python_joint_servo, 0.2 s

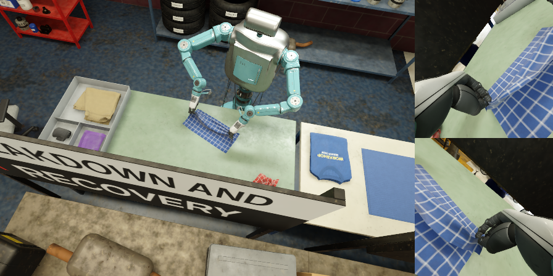R joints 77 45 -95 103 35 -60 73, 539 -198 93, 3 -1 -100, 100 4 3, 0, tips 15 48 121, 26 53 124, 4 56 124. L joints 78 36 -95 95 40 -53 62, 561 134 93, 3 -1 -100, -97 24 -3, 0, tips 12 -50 120, 23 -53 124, 4 -57 126. Torso joints 354. Base. Camera 1387 331 1585, -42 -20 -89, -51 86 5
right.servo_j([1.350, 0.791, -1.654, 1.796, 0.619, -1.040, 1.268])
right.gripper.move(0.000)
right.move_thumb(0.015, 0.048, 0.121)
right.move_index(0.026, 0.053, 0.124)
right.move_middle(0.004, 0.056, 0.124)
left.servo_j([1.365, 0.637, -1.649, 1.650, 0.705, -0.922, 1.079])
left.gripper.move(0.000)
left.move_thumb(0.012, -0.050, 0.120)
left.move_index(0.023, -0.053, 0.124)
left.move_middle(0.004, -0.057, 0.126)
torso.move(0.354)
base.move(0.000, 0.000, 0.000)

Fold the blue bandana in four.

right.servo_j([1.325, 0.789, -1.662, 1.802, 0.653, -1.048, 1.262])
right.move_thumb(0.020, 0.072, 0.107)
right.move_index(0.019, 0.037, 0.115)
right.move_middle(0.005, 0.047, 0.119)
left.servo_j([1.344, 0.636, -1.661, 1.657, 0.734, -0.944, 1.068])
left.move_thumb(0.019, -0.072, 0.108)
left.move_index(0.020, -0.034, 0.114)
left.move_middle(0.005, -0.044, 0.119)
